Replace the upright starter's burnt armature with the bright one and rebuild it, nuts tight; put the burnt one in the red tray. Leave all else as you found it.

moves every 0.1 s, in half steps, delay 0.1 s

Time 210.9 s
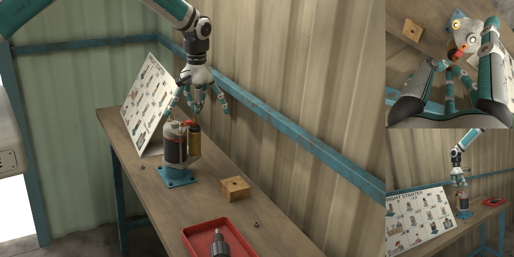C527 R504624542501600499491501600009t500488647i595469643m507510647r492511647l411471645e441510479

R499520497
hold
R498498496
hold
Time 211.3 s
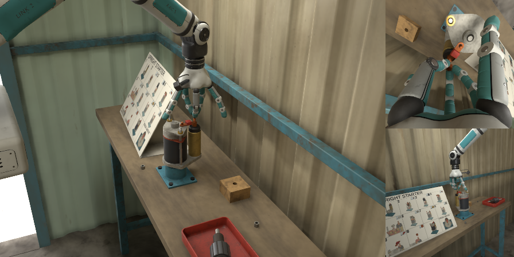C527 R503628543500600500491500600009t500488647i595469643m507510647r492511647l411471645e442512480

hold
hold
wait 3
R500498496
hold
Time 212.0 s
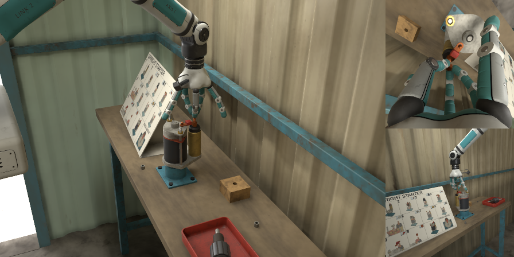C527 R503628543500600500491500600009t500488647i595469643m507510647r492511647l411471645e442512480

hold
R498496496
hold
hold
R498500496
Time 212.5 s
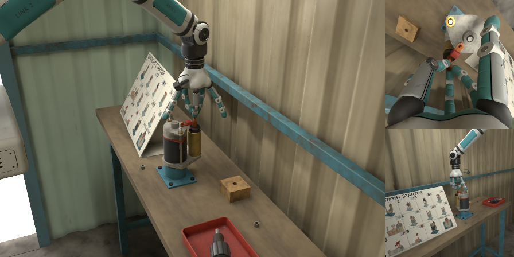C527 R503628543500600500491500600009t500488647i595469643m507510647r492511647l411471645e442512480

R497500493
R497502493
R498502496
R499504497
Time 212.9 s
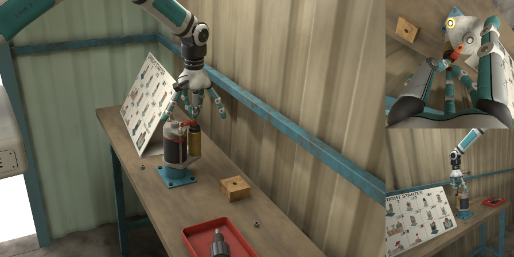C527 R503629542500600500491500600009t500488647i595469643m507510647r492511647l411471645e442512480

R499506497
R499508497
R498506496
R498506496
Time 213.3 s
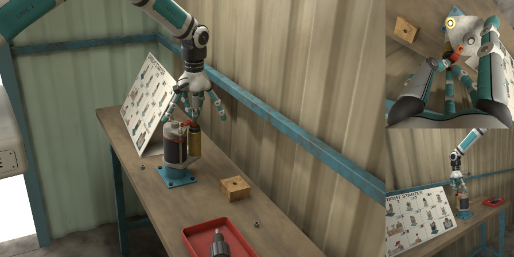C527 R503631542500600500491500600009t500488647i595469643m507510647r492511647l411471645e442513480

R499506497
R499506497
R499504497
R499502497t499508495m497495497r504493496
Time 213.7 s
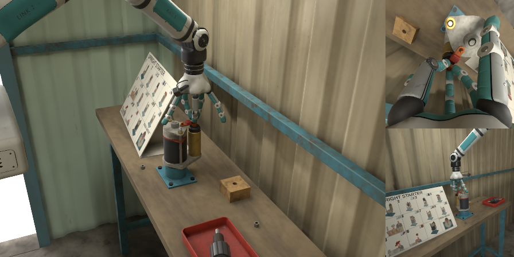C527 R503632542500600500491500600009t500488647i595469643m507510647r492511647l411471645e443514481

hold
hold
Rt500504498i503499499m499497499r502496498
R498498496t500500501i501500500m499500500r501500500
Rm500501500r500501500
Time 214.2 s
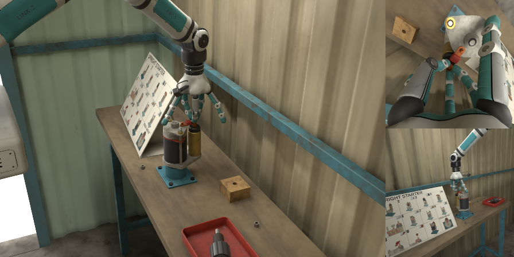C527 R503633543500600500491500600010t500488647i596469643m507510647r492511647l411471645e443514481

Rt500499500i498501501m500501500r499501500
R499498497t500499499m501501499
Rt500498499i499500500m501502500r499501500l498499499
Rt500495499i505498497m503504499r497504499l494498497
Rt500493500i511496493m505506500r496505500l487496492
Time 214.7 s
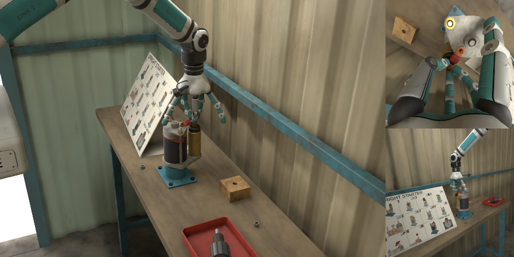C527 R503633542500600500491500600013t500486647i594470644m508511647r491513647l411471645e443514481

Ri512496491r497504500l485495491
Ri510497492r499502500l485495490
Rl488496491
R499488497500508500500
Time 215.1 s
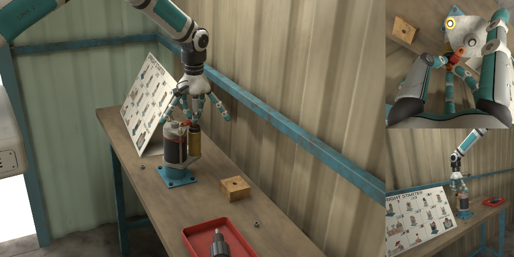C527 R503633542500600500491500600026t500479647i603466637m512517646r487517647l395466636e443514481

R499476497500518500500l496498496
R498478496500540500500i504499497
R498490496500564500500
R499496497500578500500i504499497l499500499
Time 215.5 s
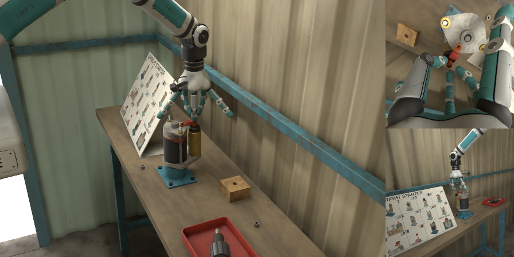C527 R503629542500600500507500600026t500479647i607465635m512517647r488517646l388463630e442512480

R499496497500578500500i504498496
R499498497500564500500i503499497
R499498497500548500500i503499497
R499498497502526501500
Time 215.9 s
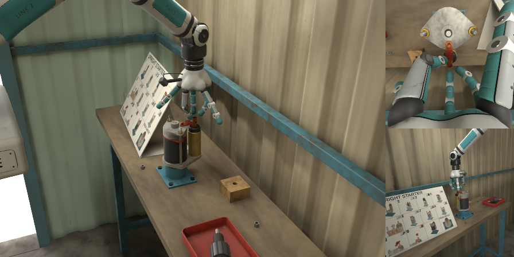C527 R503629543500600499558500581026t500479647i610464632m512517647r488517646l388463629e442513480

Ri503499497
R499496494500502500500
hold
R499498497
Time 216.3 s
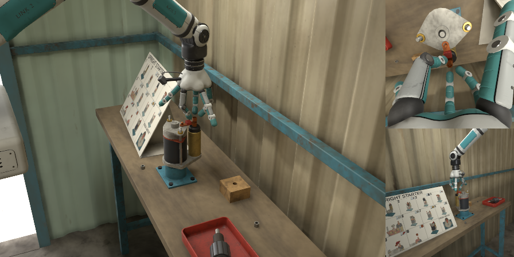C527 R503629542500600500568500573026t500479647i611464631m512517647r488517646l388463629e442512480

hold
Rt500493502i499500500m504505502r496505502l502501502
Rt500473506i492503506m516522506r484522506l510503508
Rt500452505i482506512m530541505r470541505l520506514
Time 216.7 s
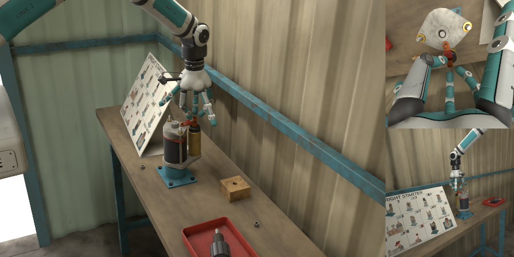C527 R503629542500600500568501573028t500478647i611464631m513518647r487518647l388463629e442513480

Rt500443498i479507512m535548498r465548499l523508515
Rt500457494i485505507m527537494r473537494l518506510
hold
hold
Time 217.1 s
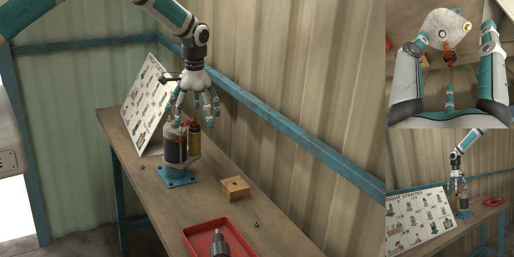C527 R503629542500600500568501573145t500418650i587472647m547565650r453565650l410471645e442513480

Rt500497499
Rt500499499
Rt500503500i499500500m499499500r500499500l502501501
R502490489501502498500t500508500i496501500m497496500r502496500l505502500
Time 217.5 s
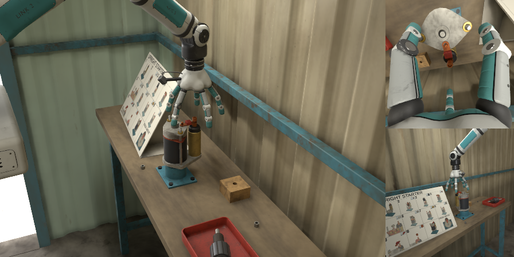C527 R503629542500600500568501574158t500410647i585472647m553573647r447573647l414472646e442513480

R508484479501504498500t500510500i492502500m495494500r505494500l508503500
R520486463500508500500t500510500i491503500m494492500r506492500l510503500
R530496448500512500500t500508500i490503500m494492500r506492500l510503500
R534510437500516500500t500506500i490503500m494492500r506492500l510503500
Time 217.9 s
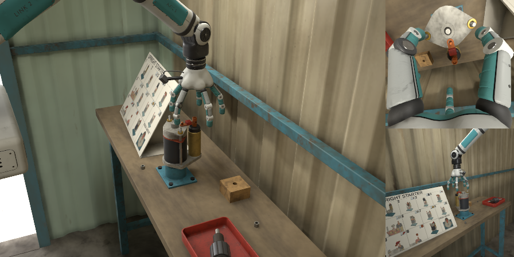C527 R505627538500600500570500571146t500421647i578475647m548566647r452566647l422475647e443510478

R538516432500518500500t500505500i490504500m494492500r506491500l510503500
R540520431500520500500t500505500i489504500m494492500r506491500l511503500
R540524428500522500500t500505500i489504500m494492500r506491500l511503500
R539526430500524500500t500506500i489503500m494492500r506491500l511503500
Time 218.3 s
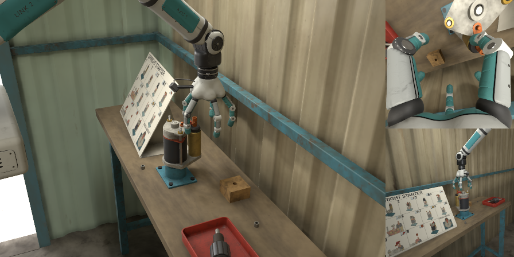C527 R514631525500600500579500561124t500428647i565479647m541556647r459556647l435479647e447510472

R539528430500524500500t500507500i489503500m494492500r507491500l511504500
R539528430500524500500t500508500i489503500m494491500r507491500l511504500
R539530433500526500500t500508500i489504500m494491500r507491500l511504500
R539532433500526500500t500509500i489504500m494491500r507491500l511504500
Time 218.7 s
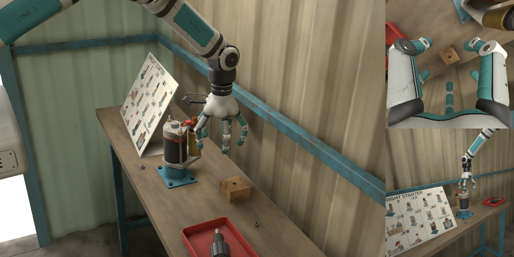C527 R522637510500600500589500546102t500437647i552483647m534547647r467545647l448483647e454513466

R539532433499524497500t500508500i489504500m493491500r507491500l511504500
R537534433499524497500t500509500i489504500m493490500r507490500l512504500
R536534435500524500500t500510500i489504500m493490500r507490500l512504500
R537538433500524500500t500511499i488504499m493490499r507490499l512504499
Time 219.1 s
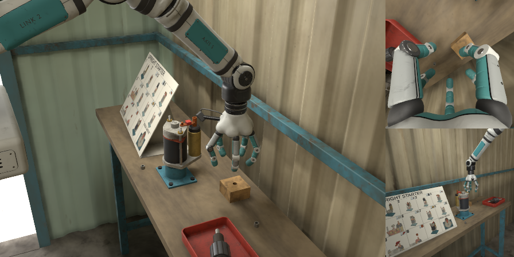C527 R531645495500600500596500528078t500447647i540487647m526536647r475535647l461487647e460518460

R538538434501524498500t500511499i488504499m493490499r507490499l511503499
R534542437500522500500t500511500i488504500m493490500r507490500l511503500
R532542440500518500500t500511500i496501500m493490500r506492500l504501500
R530544448498516499500t500511500i496501500m497496500r503496500l504501500
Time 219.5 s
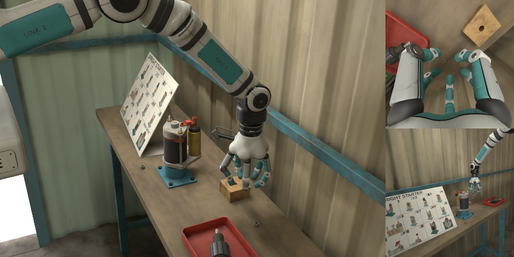C527 R540654481499600500599501510050t500461647i526492647m518525647r483523647l474491646e466526454

R525542456499514497500t500511500i497501500m497496500r502497500l503501500
R514536473501508498500t500506500i499500500m498498499r501499499l501500500
R506526487500504500500t500503498i493502497m495493497r505494497l507502497
R500516496t500502500i499500500m499499500r501499500l501501500
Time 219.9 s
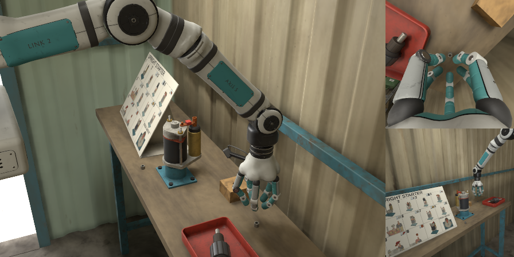C527 R545663472500600500600500500033t500473647i522493647m514519647r486519647l478493647e470535449

Rt500502500r499501500l499500500
Rt500503500i497501499m498497499r501498499l503501499
Rt500500501i501500500m501501500r499501500l499500500
Rt500502500r499501501l500500501
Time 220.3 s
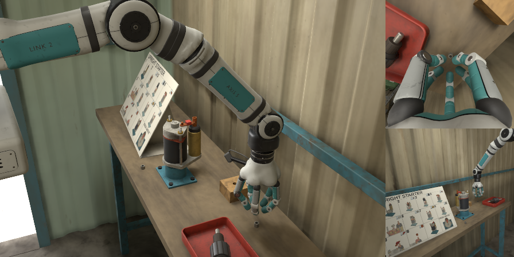C527 R545666472499600500600501500028t500476646i520493646m512516646r488517646l479493646e471537449

Rt500503499i496501499m498498499r502497499l503501499
Rt500501500i501500501m501501501r499501501l499499501
Rt500501501
Rt500500501l498499501
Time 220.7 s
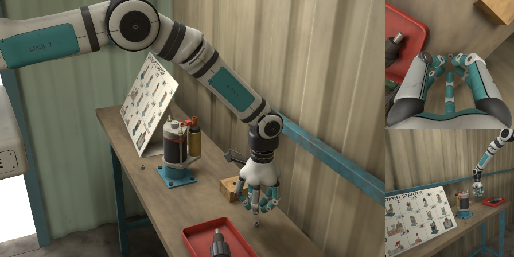C527 R545666472500600500600500500026t500477647i519494646m512516646r488517646l480493646e471537450

hold
hold
R497498501m500501500
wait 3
R501520498
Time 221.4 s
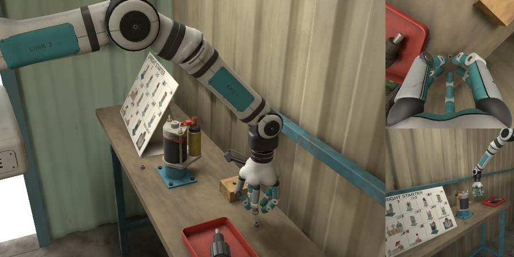C527 R545666472500600500600500500028t500478647i521494647m513518647r487518647l479493646e471537450

R501544498
R501554498
R501550498
R498540499
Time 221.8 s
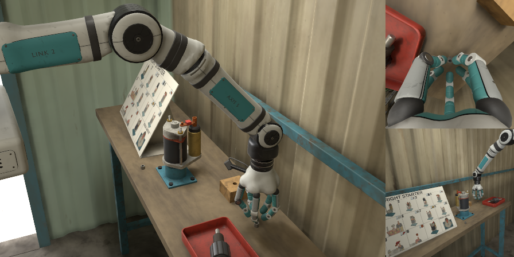C527 R546673472499600500600501500028t500478647i521494647m513518647r487518647l479493646e472544450

R498530499t500503500i498500500m499498500r501499500l501501500
R500516500t500506500i495501500m497495500r503496500l504502500
R498506499
Rt500506500i495502500m497496500r503496500l505501500
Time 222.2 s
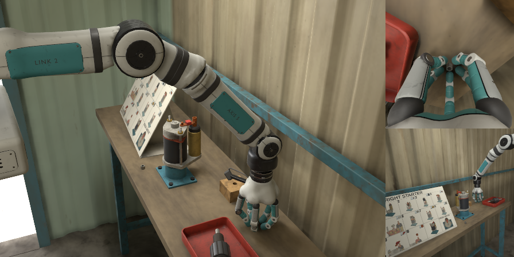C527 R546680472499600500600501500024t500480647i519494647m512516647r488517647l480494647e472551450

Rt500506500i495502500m497495500r503496500l505501500
Rt500506500i495502500m497495500r503496500l505501500
Rt500506500i495502500m497495500r503496500l505502500
Rt500501499i494502499m496495499r500499499l505502499
